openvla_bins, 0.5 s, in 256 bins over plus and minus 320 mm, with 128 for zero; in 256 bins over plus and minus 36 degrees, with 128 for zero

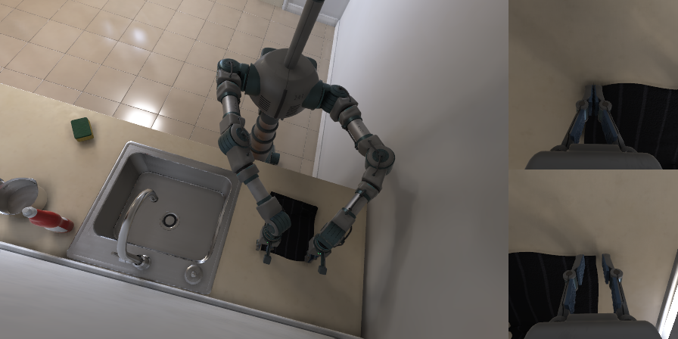R 36 311 1035, -20 61 77, -97 -23 -7, 30. L 221 362 1056, -22 65 73, -96 -26 -6, 1. Base. Camera 1076, 17 -41 -90

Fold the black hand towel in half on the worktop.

127 130 132 128 128 128 80 128 128 128 128 128 128 0 128 128 128
